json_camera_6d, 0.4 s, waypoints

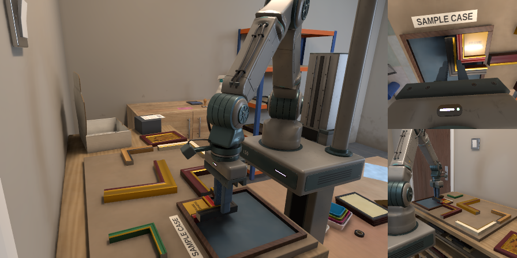R 66 176 590, -2 96 29, -40 -28 87, 21. Base. Camera 404, 2 -96 -28
{"arm": {"position": [0.066, 0.176, 0.590], "rotation": [-0.915, 0.100, -0.392, -0.404, -0.276, 0.872], "gripper": 0.021}, "base": [0.000, 0.000, 0.000]}

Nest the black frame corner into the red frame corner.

{"arm": {"position": [0.066, 0.181, 0.593], "rotation": [-0.914, 0.101, -0.392, -0.404, -0.276, 0.872], "gripper": 0.000}, "base": [0.000, 0.000, 0.000]}
